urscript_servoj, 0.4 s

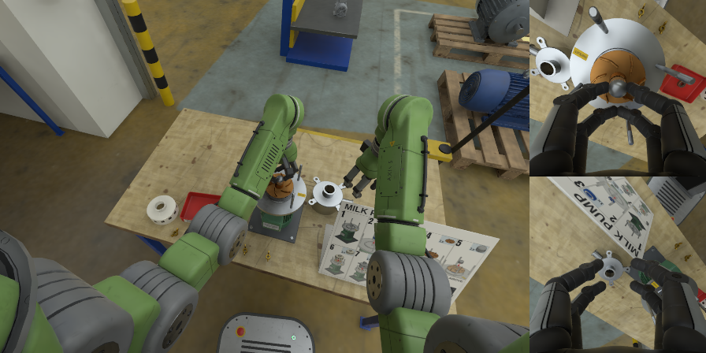R joints 4 -17 90 41 118 150 -10, 499 -229 1064, 0 0 -100, -56 83 0, 36, tips 18 -26 147, 18 26 147, -18 26 147, -18 -26 146. L joints -22 19 35 58 120 147 71, 554 7 1005, 0 0 -100, -32 95 0, 19, tips 19 17 146, 18 -18 146, -18 -6 142, -18 5 142. Torso joints 819. Base. Head 6 56. Camera 106 6 1654, 56 5 -83, 10 -100 0
servoj([0.0749, -0.2955, 1.5625, 0.7144, 2.0645, 2.6184, -0.1814]) # right
rq_move(182) # right
set_thumb([0.018, -0.026, 0.147]) # right
set_index([0.018, 0.026, 0.147]) # right
set_middle([-0.018, 0.026, 0.147]) # right
set_ring([-0.018, -0.026, 0.146]) # right
servoj([-0.3850, 0.3349, 0.6036, 1.0196, 2.1022, 2.5662, 1.2446]) # left
rq_move(217) # left
set_thumb([0.019, 0.017, 0.146]) # left
set_index([0.018, -0.018, 0.146]) # left
set_middle([-0.018, -0.006, 0.142]) # left
set_ring([-0.018, 0.005, 0.142]) # left
set_torso([0.819])
set_base([0.000, 0.000, 0.0000])
set_head([0.0967, 0.9748])

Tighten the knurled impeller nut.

servoj([0.0750, -0.2989, 1.5652, 0.7160, 2.0640, 2.6192, -0.1822]) # right
set_thumb([0.018, -0.027, 0.147]) # right
set_middle([-0.018, 0.026, 0.146]) # right
set_ring([-0.018, -0.025, 0.146]) # right
servoj([-0.4163, 0.2916, 0.7365, 0.8898, 2.1807, 2.4693, 0.3880]) # left
rq_move(247) # left
set_thumb([0.019, 0.001, 0.139]) # left
set_index([0.018, 0.007, 0.135]) # left
set_middle([-0.018, 0.006, 0.137]) # left
set_ring([-0.018, -0.005, 0.137]) # left
